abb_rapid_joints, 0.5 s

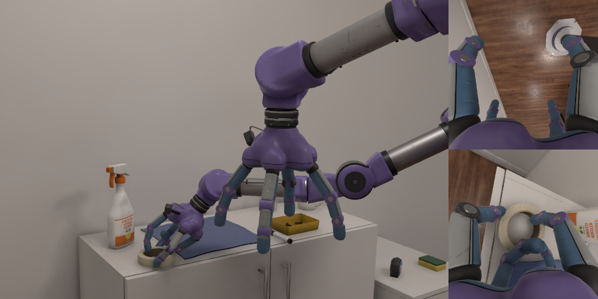R joints 53 -9 35 23 -61 88, 904 -84 26, 58 23 -78, 37 -93 0, 104, tips 0 -61 178, 33 0 179, 0 63 179, 26 0 113. L joints -4 134 120 -74 78 -89, 444 406 313, 0 0 -100, 0 -100 0, 195, tips 0 110 179, 110 0 179, 0 -110 179, -110 0 179. Camera 248 1355 618, 30 -94 -17, -95 -30 1
T_ROB_R: MoveAbsJ [53.4,-8.9,35.3,22.5,-60.5,87.7], vmax, fine, tool0;
T_ROB_R: g_MoveTo 103.8;
T_ROB_R: Set_thumb [0.0,-60.9,178.0];
T_ROB_R: Set_index [33.2,0.0,179.3];
T_ROB_R: Set_middle [0.2,62.6,179.3];
T_ROB_R: Set_ring [26.0,0.0,113.5];
T_ROB_L: MoveAbsJ [-4.1,134.0,119.6,-73.8,78.1,-89.2], vmax, fine, tool0;
T_ROB_L: g_MoveTo 195.4;
T_ROB_L: Set_thumb [0.0,109.8,178.8];
T_ROB_L: Set_index [109.9,0.0,178.8];
T_ROB_L: Set_middle [0.0,-109.9,178.8];
T_ROB_L: Set_ring [-109.9,0.0,178.8];

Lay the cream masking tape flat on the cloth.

T_ROB_R: MoveAbsJ [47.4,-2.8,53.2,32.1,-75.2,90.3], vmax, fine, tool0;
T_ROB_R: g_MoveTo 88.8;
T_ROB_R: Set_thumb [0.0,-46.6,174.7];
T_ROB_R: Set_index [34.1,0.0,179.4];
T_ROB_R: Set_middle [0.3,46.4,177.0];
T_ROB_R: Set_ring [25.8,0.0,113.5];
T_ROB_L: MoveAbsJ [-4.2,134.0,119.6,-73.7,78.0,-89.2], vmax, fine, tool0;
